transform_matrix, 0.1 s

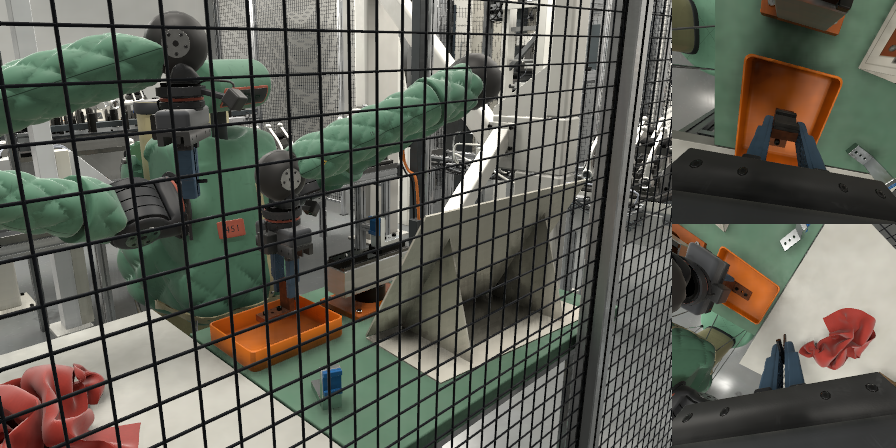R 511 -313 1130, 0 0 -100, 73 -69 0, 4. L 494 -137 916, 0 0 -100, 100 0 0, 30. Camera 1281 -689 1310, -73 63 -28, 66 75 -2
right matrix: 0.686 0.728 0.002 0.511 0.728 -0.686 0.005 -0.313 0.005 -0.002 -1.000 1.130; gripper: 0.004
left matrix: -0.002 1.000 -0.004 0.494 1.000 0.002 0.001 -0.137 0.001 -0.004 -1.000 0.916; gripper: 0.030

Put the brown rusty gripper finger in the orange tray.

right matrix: 0.685 0.729 0.001 0.512 0.729 -0.685 0.004 -0.313 0.004 -0.002 -1.000 1.130; gripper: 0.000
left matrix: -0.002 1.000 -0.004 0.495 1.000 0.002 -0.001 -0.137 -0.001 -0.004 -1.000 0.890; gripper: 0.000
